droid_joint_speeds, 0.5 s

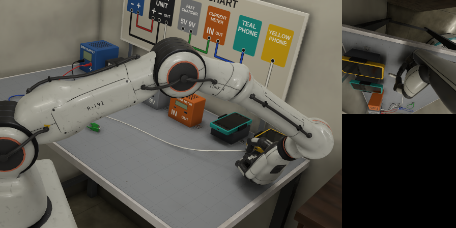R joints 11 57 62 12 95 40, 747 93 55, 0 98 -19, -14 -19 -97, 0, tips 24 54 155, 27 74 158, 10 64 89, -15 61 80, -32 60 72. Torso joints 460. Base. Camera -3 -728 674, 45 78 -44, 89 -43 14

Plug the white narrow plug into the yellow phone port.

[-0.03, 0.20, -0.39, -0.22, 0.28, -0.05, 1.00, 0.000, 0.000, 0.000, 0.000, 0.000, 0.000, 0.000, 0.000, 0.000, 0.000, 0.000, 0.000, 0.000, 0.000, 0.000, 0.000, 0.000, 0.000, 0.000]
